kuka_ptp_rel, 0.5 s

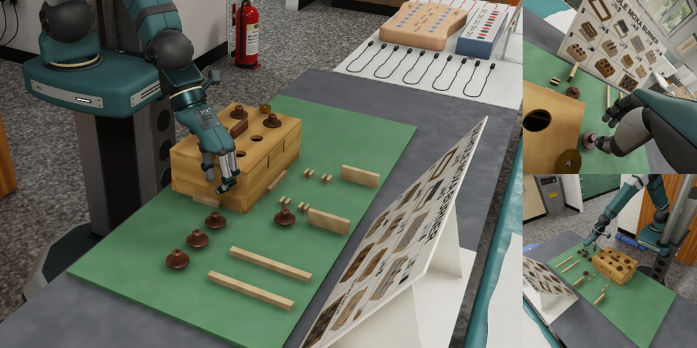R joints -64 27 108 8 0, 297 528 103, -1 0 -100, 44 90 0, 26, tips 15 26 124, 24 68 125, 6 68 125. Torso joints 529. Base. Camera 1053 968 664, -77 -36 -53, -44 90 3

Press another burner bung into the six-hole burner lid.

PTP_REL {A1 0.48, A2 3.34, A3 -0.56, A4 -2.50, A5 -0.27}
GRIP(27.0)
